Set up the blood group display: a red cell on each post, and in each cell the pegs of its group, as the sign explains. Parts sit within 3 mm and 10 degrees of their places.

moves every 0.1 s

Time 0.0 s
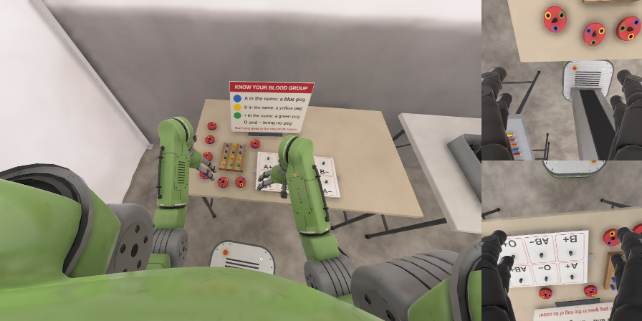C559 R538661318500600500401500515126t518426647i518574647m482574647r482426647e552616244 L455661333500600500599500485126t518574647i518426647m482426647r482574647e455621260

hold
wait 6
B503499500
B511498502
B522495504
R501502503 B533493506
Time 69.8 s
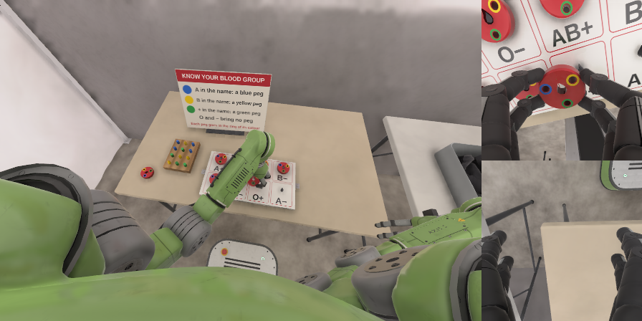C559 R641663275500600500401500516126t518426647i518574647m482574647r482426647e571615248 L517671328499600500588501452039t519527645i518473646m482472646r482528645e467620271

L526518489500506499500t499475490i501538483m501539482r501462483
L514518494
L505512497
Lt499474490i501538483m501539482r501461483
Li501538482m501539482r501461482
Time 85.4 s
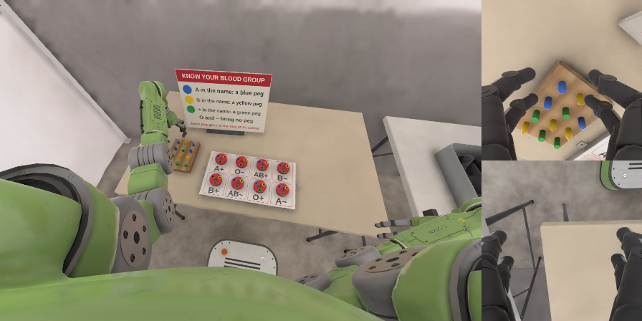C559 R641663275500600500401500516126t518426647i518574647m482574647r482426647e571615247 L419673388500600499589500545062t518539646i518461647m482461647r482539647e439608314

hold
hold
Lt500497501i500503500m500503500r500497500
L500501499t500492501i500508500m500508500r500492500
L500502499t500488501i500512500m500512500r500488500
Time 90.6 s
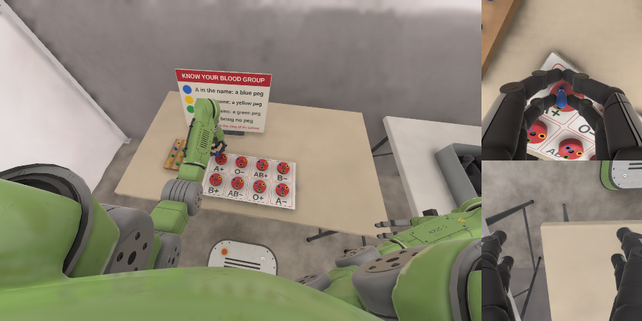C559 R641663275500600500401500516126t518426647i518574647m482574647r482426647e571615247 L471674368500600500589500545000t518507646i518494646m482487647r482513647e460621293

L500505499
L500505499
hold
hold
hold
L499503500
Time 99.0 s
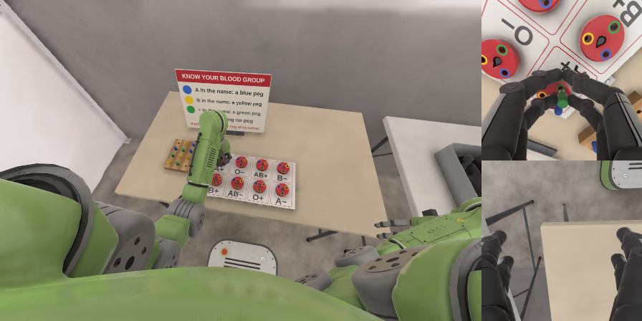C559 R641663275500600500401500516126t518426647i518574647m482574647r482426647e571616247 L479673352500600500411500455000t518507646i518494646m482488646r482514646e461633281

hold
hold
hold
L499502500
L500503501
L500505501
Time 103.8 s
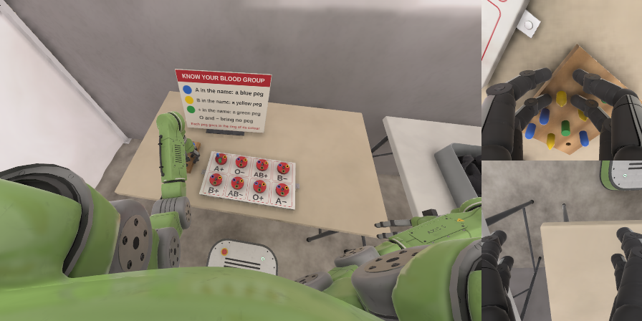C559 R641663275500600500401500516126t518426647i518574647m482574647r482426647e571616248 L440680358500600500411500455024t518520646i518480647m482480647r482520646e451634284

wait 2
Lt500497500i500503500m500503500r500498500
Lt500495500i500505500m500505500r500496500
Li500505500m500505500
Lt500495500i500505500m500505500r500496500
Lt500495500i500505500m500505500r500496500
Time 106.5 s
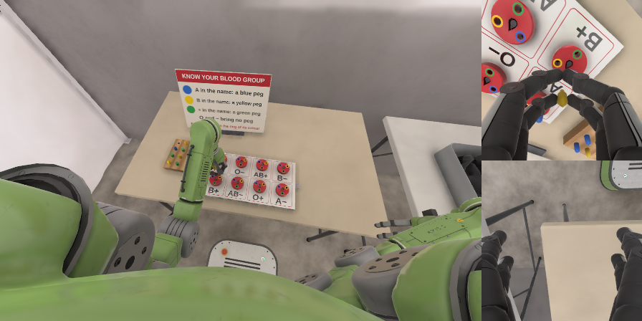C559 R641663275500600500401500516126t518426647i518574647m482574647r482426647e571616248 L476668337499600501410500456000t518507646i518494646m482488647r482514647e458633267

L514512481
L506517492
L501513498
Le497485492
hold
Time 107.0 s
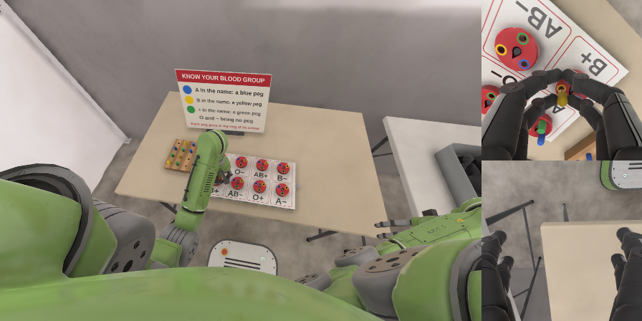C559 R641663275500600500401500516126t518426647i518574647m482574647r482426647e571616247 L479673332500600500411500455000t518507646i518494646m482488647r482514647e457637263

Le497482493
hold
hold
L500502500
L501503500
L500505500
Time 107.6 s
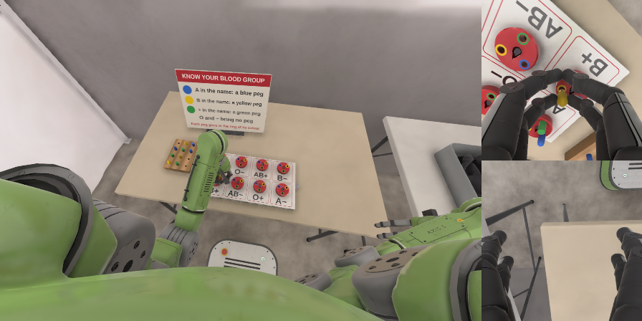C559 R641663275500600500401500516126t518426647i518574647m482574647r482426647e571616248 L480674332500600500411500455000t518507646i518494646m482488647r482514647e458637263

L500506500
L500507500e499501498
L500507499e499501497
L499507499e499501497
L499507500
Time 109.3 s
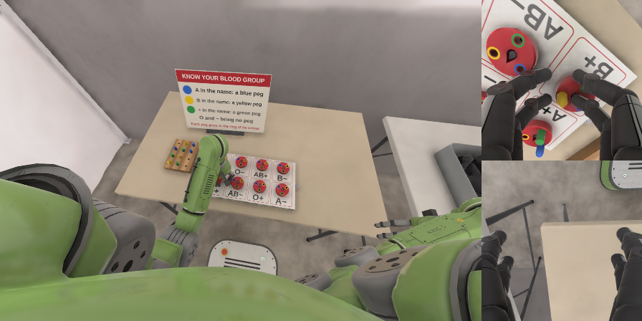C559 R641663275500600500401500516126t518426647i518574647m482574647r482426647e571616248 L480678332500600500411500455024t518520646i518480647m482480647r482521646e457638262

L499499500r500500501
L499490500r500499500
L498481501
L492475509r500499500
L483474520500502500500
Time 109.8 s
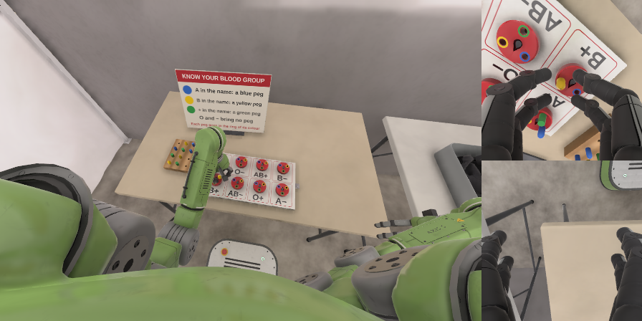C559 R641663275500600500401500516126t518426647i518574647m482574647r482426647e571616248 L477670335500600500410500456024t518520646i518480647m482480647r482520647e458635265

L470483532500505500500
L459493539500506500500
L448499534501504501500
L441500524
L438501511501498500500
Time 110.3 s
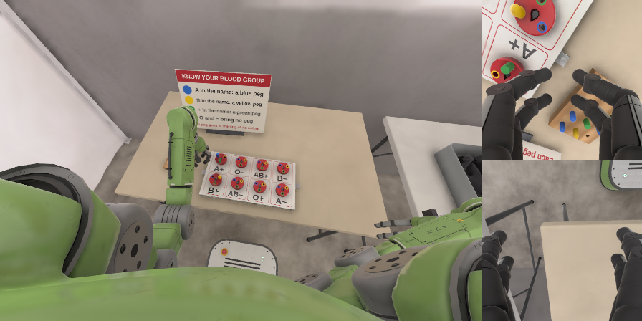C559 R641663275500600500401500516126t518426647i518574647m482574647r482426647e571616247 L452666350500600500408500461024t518520646i518480647m482480647r482520647e455630277

L438502502500495500500
L445506497500495501500
L454510497501496502500
L470515498
L484516499500499501500
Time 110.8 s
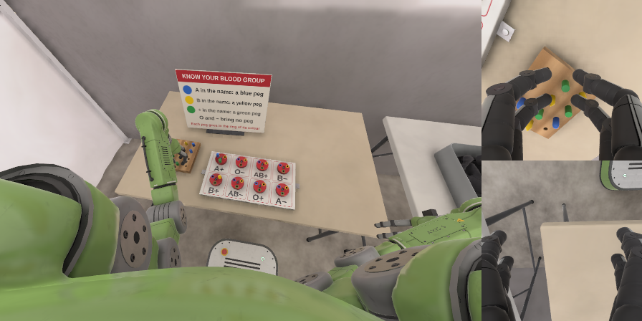C559 R641663275500600500401500516126t518426647i518574647m482574647r482426647e571616248 L429671350500600500411500455024t518520646i518480647m482480647r482520647e449631279

L494511499
hold
hold
hold
L499506499
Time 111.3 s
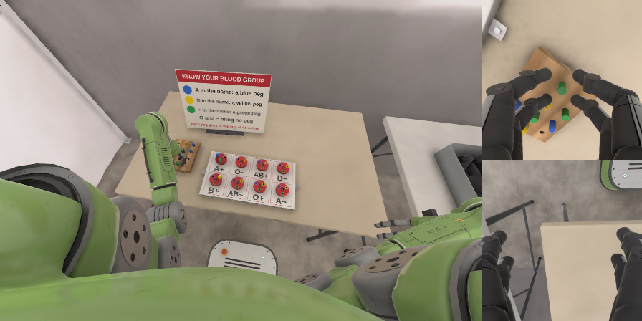C559 R641663275500600500401500516126t518426647i518574647m482574647r482426647e571616248 L428673350500600500411500455024t518520646i518480647m482480647r482520647e448632279

L499512499
L499514499
L500513500
L500511500
L500509499
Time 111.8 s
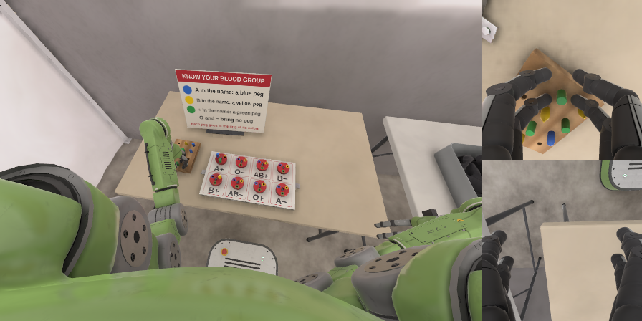C559 R641663275500600500401500516126t518426647i518574647m482574647r482426647e571616248 L428680350500600500411500455024t518520646i518480647m482480647r482520647e449635278

hold
hold
hold
Lt500498500i500503500m500503500r500497500
Lt500496500i500505500m500506500r500495500
Lt500496500i500505500r500495500
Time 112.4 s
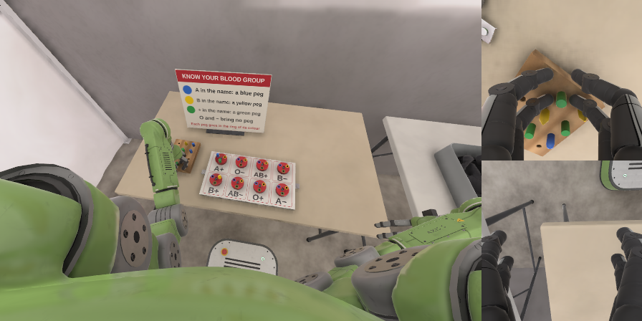C559 R641663275500600500401500516126t518426647i518574647m482574647r482426647e571616248 L428680350500600500411500455018t518517646i518483647m482483647r482517647e449635277

Lt500496500i500505500m500506500r500495500
Lt500496500i500505500m500506500r500495500
Lt500496500i500505500m500506500r500495500
Lt500496501i500505500m500501500r500499500
Lt500496500i500505500m500500499
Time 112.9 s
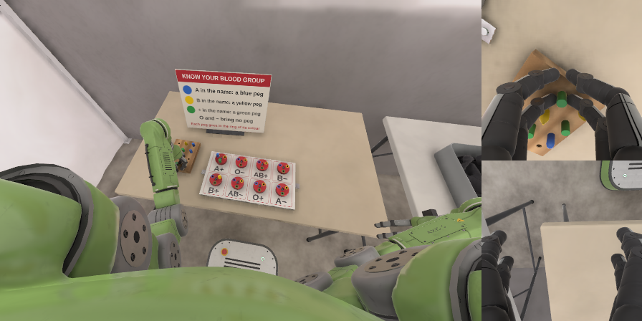C559 R641663275500600500401500516126t518426647i518574647m482574647r482426647e571616248 L428680350500600500411500455005t518511647i518490647m482487648r482514648e449635277

Lt500495500i500505500
Lt500494500i500505500m500501499
hold
Lt500498499i500504498m500506498r500494498
Lt500498498i500505497m500507498r500493498
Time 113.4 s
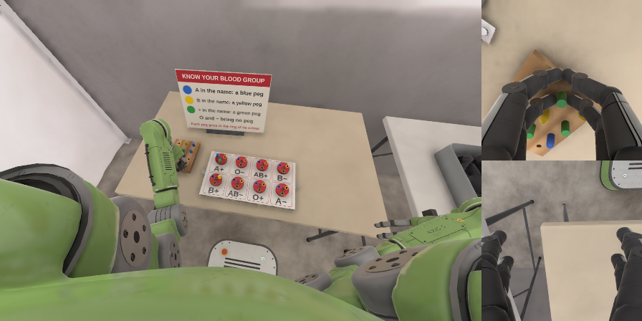C559 R641663275500600500401500516126t518426647i518574647m482574647r482426647e571616248 L428680350500600500411500455000t518507647i518493647m482487647r482514647e449635277

L500497500
L500492500m500506498r500494498
L500488500
L500486499
L503478499
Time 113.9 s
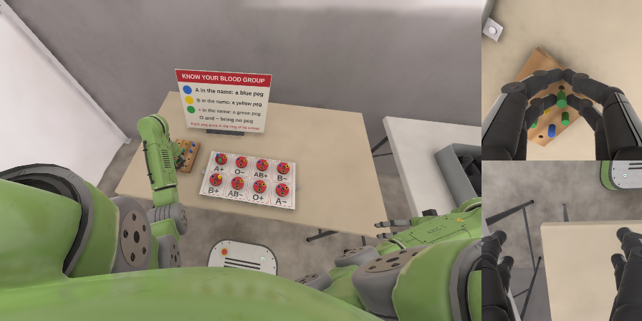C559 R641663275500600500401500516126t518426647i518574647m482574647r482426647e571616248 L428676350500600500411500455000t518507646i518494646m482487647r482513647e449633278

L509472500
L525474502
L543481502
L555491502
L559499499500501499500
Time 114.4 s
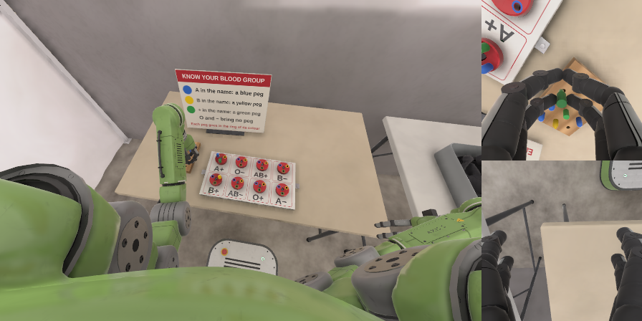C559 R641663275500600500401500516126t518426647i518574647m482574647r482426647e571616248 L448665351499600500411499455000t518507646i518494646m482487647r482513647e453629279

L558502488500505499500
L553501474500509499500
L541500459500514499500
L528501450500517499500
L517508453499516499500
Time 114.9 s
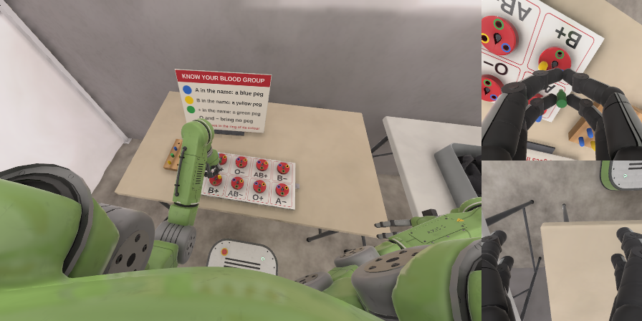C559 R641663275500600500401500516126t518426647i518574647m482574647r482426647e571616248 L470665333499600501403500476000t518507646i518494646m482487647r482513647e457631265

L511516463499512499500
L506521478499507499500
L503520490t500499499
L501513497
hold
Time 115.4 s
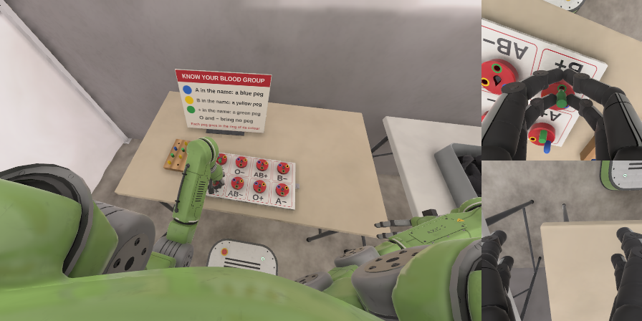C559 R641663275500600500401500516126t518426647i518574647m482574647r482426647e571616248 L473673325500600500401500484000t518508646i518495646m482487647r482513647e455636254

hold
Lt500497499
hold
L499501500
L499503500
L499505500
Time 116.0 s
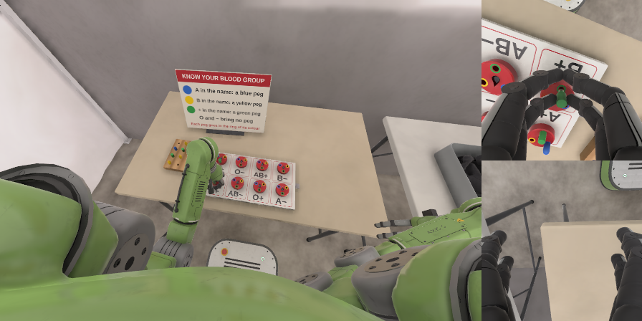C559 R641663275500600500401500516126t518426647i518574647m482574647r482426647e571616248 L473674325500600500401500484000t518507646i518495646m482487647r482513647e455636255

L500507500e499500499
L500507499e499500498
L500507499e499501497
L499507500t500498499
L499507500
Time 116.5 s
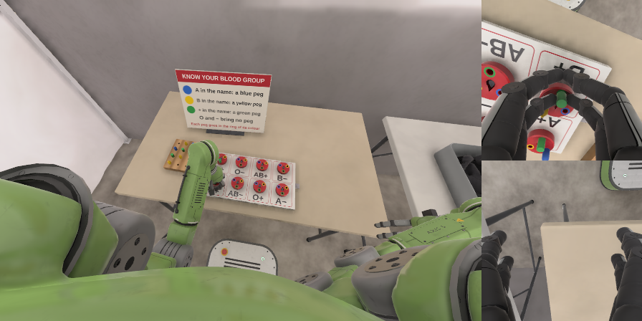C559 R641663275500600500401500516126t518426647i518574647m482574647r482426647e571616248 L473677325500600500401500484000t518508646i518495646m482487647r482513647e455637254

hold
L500502499
hold
hold
hold
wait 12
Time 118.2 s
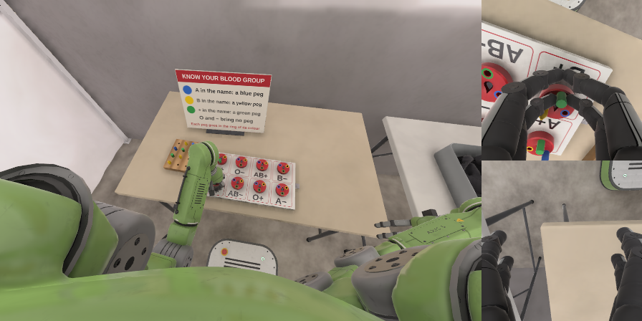C559 R641663275500600500401500516126t518426647i518574647m482574647r482426647e571616248 L473678325500600500401500484000t518508646i518495646m482487647r482513647e454637253

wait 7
Lt500501499i500499499m500503498r500497498
Lt500508500i500492500m500498499r500502499
Lt500511501i500487501m500494500r500506500
Lt500510501i500487501m500493500r500507500
L500500500
Lr500503500
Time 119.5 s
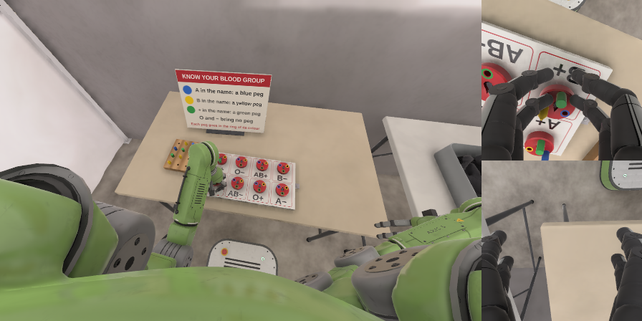C559 R641663275500600500401500516126t518426647i518574647m482574647r482426647e571616248 L473678325500600500401500484020t518519647i518483647m482481647r482519647e454637253

Lm500499500r500501500
L499499500
L499492500
L500483501
L498478509500501501500
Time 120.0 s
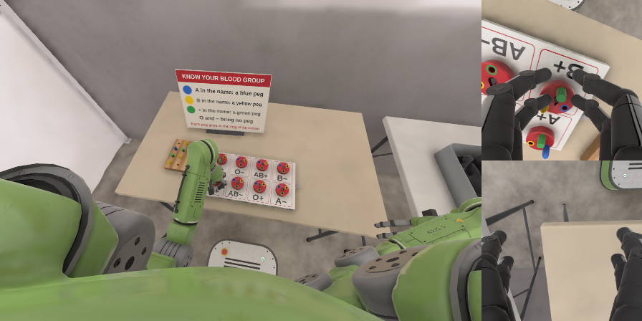C559 R641663275500600500401500516126t518426647i518574647m482574647r482426647e571616248 L473674325500600500401501484024t518520647i518480647m482480646r482520647e455636254

L494479520500502501500
L488489536500504500500
L481501548500504500500
L472504551500498500500
L464501548500489500500
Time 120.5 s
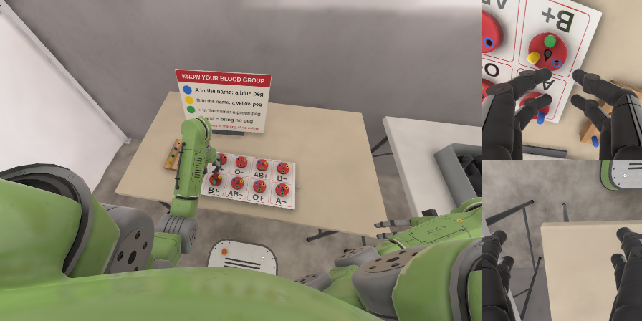C559 R641663275500600500401500516126t518426647i518574647m482574647r482426647e571616248 L465670344500600499401500487024t518520647i518480647m482480646r482520647e457632272

L459496544501483500500
L457495541501480500500
L461499535501482501500
L467504529501486501500
L478510519501492500500
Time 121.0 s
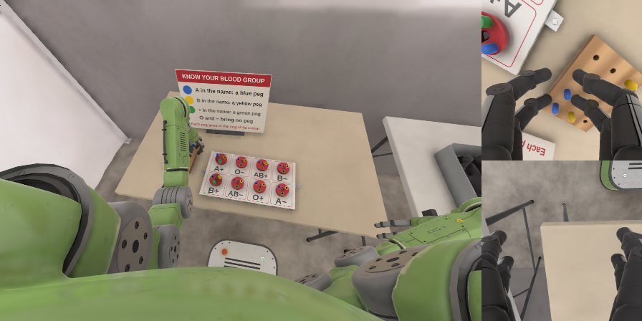C559 R641663275500600500401500516126t518426647i518574647m482574647r482426647e571616247 L446669363500600499408500460024t518520647i518480647m482480646r482520647e452629292

L487514510501496500500
L495511503
L498504500501499501500
hold
hold
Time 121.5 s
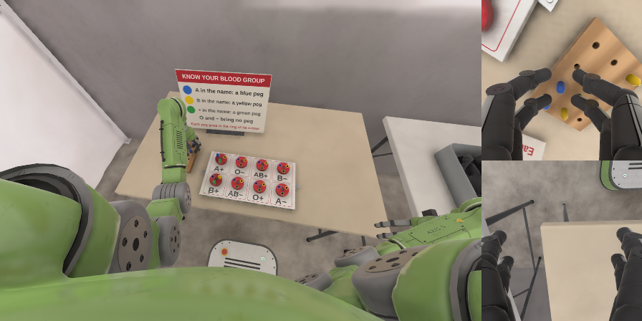C559 R641663275500600500401500516126t518426647i518574647m482574647r482426647e571616248 L441673368500600500411500455024t518520647i518480647m482480646r482520647e450629294

L501507500
L501512499
L500514499
L500512499
L500510499
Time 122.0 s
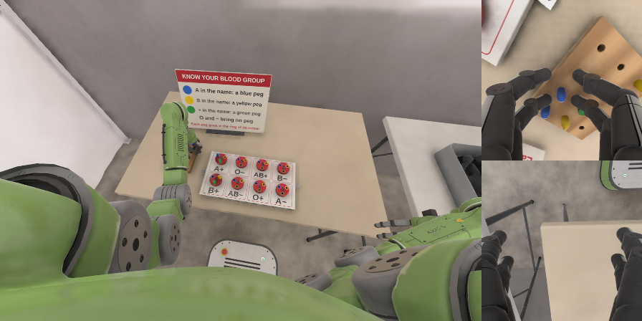C559 R641663275500600500401500516126t518426647i518574647m482574647r482426647e571616247 L441678368500600500411500455024t518520647i518480647m482480646r482520647e450631293

L500509499
hold
hold
hold
Lt500495500i500505500m500505500r500495500
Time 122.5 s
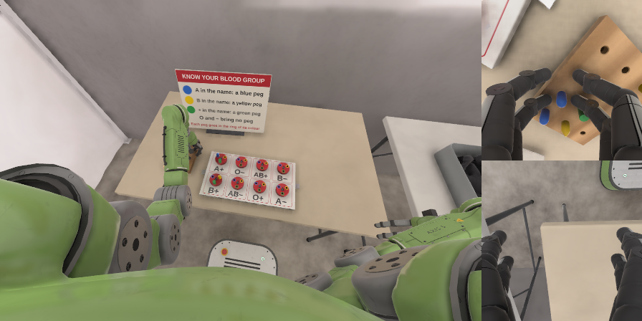C559 R641663275500600500401500516126t518426647i518574647m482574647r482426647e571616248 L441681368500600500411500455024t518520647i518480647m482480646r482520647e451632292

hold
Lt500495500i500505500m500505500r500495500
Lt500495500i500505500m500505500r500495500
Lt500495500i500505500m500505500r500495500
Lt500495500i500505500m500505500r500495500
